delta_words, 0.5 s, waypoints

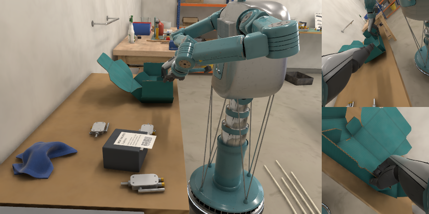R 56 426 1334, 6 100 0, -100 6 -1, 0, tips 15 38 124, 21 49 125, 4 51 124. L 66 365 967, -3 100 9, 30 10 -95, 29, tips 56 -104 74, 27 -143 97, 4 -153 102. Base. Camera 1331, 1 40 92, 100 -2 0

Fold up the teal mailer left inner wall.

R down 4 away 1 tipaway 0t504526489i497477487m501496499 L left 44 up 36 away 23 tipnear 4 ccw 19 tipright 2 close 1t500499501i500500499m500500500 B500500500
